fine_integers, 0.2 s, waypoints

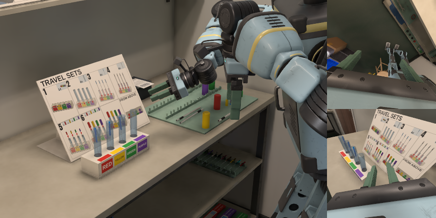R 516 -211 185, 90 12 -41, 27 -91 31, 28. L 280 324 381, 0 0 -100, 0 -100 0, 110. Base. Camera 385 1348 807, 5 -92 -40, -100 -6 1
51607,-21134,18506,24705,6085,16400,2796,27997,32410,38073,-31412,-8,15,11000,0,0,0

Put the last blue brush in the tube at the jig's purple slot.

48475,-25227,17713,24738,8971,13258,2796,27991,32403,38106,-31399,-7,5,11000,1,2,0
